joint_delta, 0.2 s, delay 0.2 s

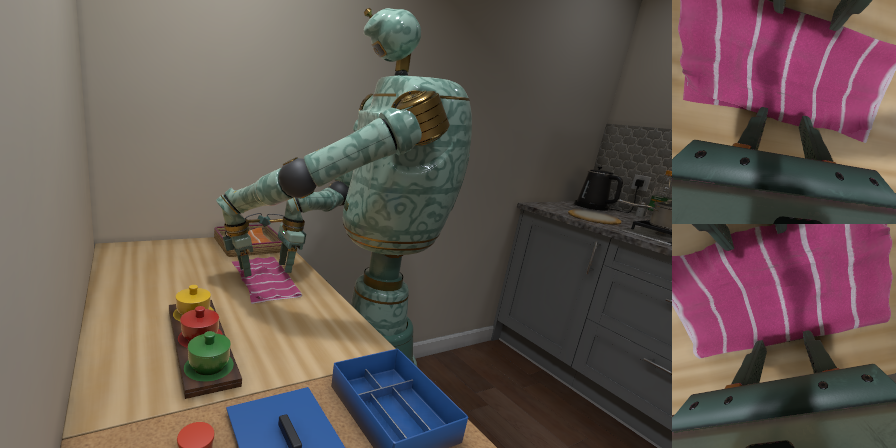R joints 16 12 -55 101 51 -114 77, 313 -37 38, 11 3 -99, 30 -95 0, 53. L joints 62 1 -96 50 105 -83 -87, 434 5 37, -20 -8 -98, -32 95 -1, 45. Torso joints 448. Base. Camera 351 1154 537, -15 -95 -28, -99 12 10

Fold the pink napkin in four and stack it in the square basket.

R501491495460485528496503 L482486502462488515469500 B500500500
